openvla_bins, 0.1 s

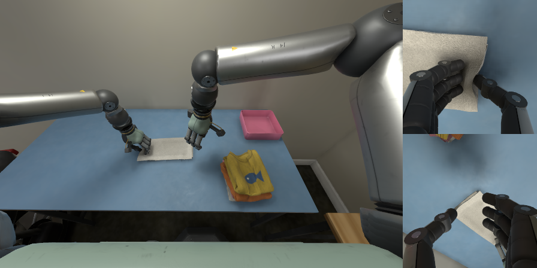R -7 21 562, -7 60 80, -58 63 -52, 39, tips 0 -29 145, 23 27 147, 0 27 147, -23 27 147. L -306 80 700, 9 64 76, -99 11 3, 15, tips 0 15 143, 23 -17 146, 0 -18 145, -23 -17 146. Base. Head 0 49. Camera 601, 0 -66 -75

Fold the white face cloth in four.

128 128 128 128 128 128 79 128 128 128 128 128 128 128 128 128 128 128 128 128 128 128 128 128 128 0 128 126 127 128 129 127 128 128 128 128 129 128 128 128 128 128 128
